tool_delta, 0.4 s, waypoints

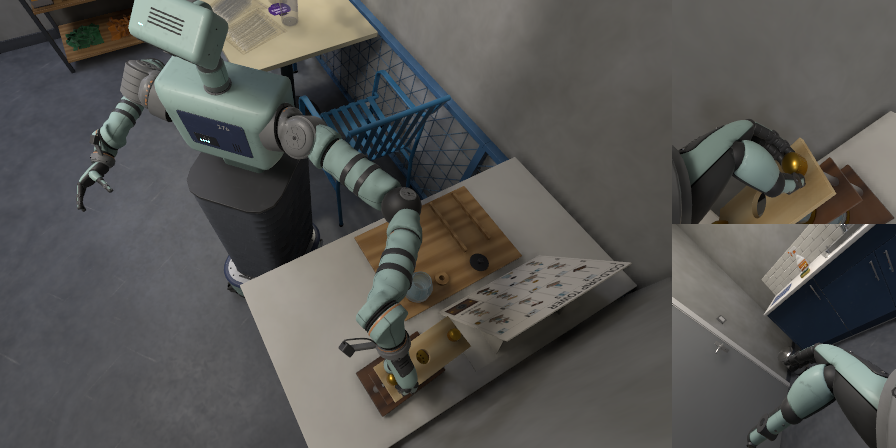R -681 918 573, 49 10 -87, -85 28 -44, 81, tips 13 -10 103, 18 89 104, 3 90 105. L 146 810 78, 0 100 1, -61 -1 79, 21, tips 13 -20 105, 20 -55 106, 5 -51 106. Base. Camera 1115, 2 88 48, 100 -3 0

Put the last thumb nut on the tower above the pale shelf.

R500500500 L504498500501500601496t499498500i499503499m500501500 B500500500
